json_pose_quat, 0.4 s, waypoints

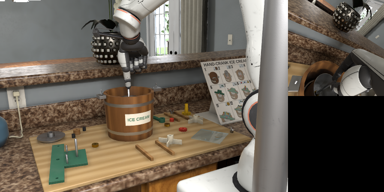R 660 101 219, 5 -2 -100, 89 -44 5, 0, tips 21 56 176, 23 80 177, 9 64 89, -14 60 79, -31 60 72. Base. Camera -346 516 430, 88 -42 -24, -44 -90 -3
{"arm": {"position": [0.660, 0.101, 0.219], "rotation": [0.021, 0.850, 0.526, 0.017], "gripper": 0.000, "thumb": [0.021, 0.056, 0.176], "index": [0.023, 0.080, 0.177], "middle": [0.009, 0.064, 0.089], "ring": [-0.014, 0.060, 0.079], "little": [-0.031, 0.060, 0.072]}, "base": [0.000, 0.000, 0.000]}

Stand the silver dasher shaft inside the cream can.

{"arm": {"position": [0.660, 0.101, 0.208], "thumb": [0.023, 0.066, 0.173], "index": [0.025, 0.070, 0.174], "middle": [0.009, 0.063, 0.089], "ring": [-0.014, 0.061, 0.079], "little": [-0.030, 0.059, 0.072]}}
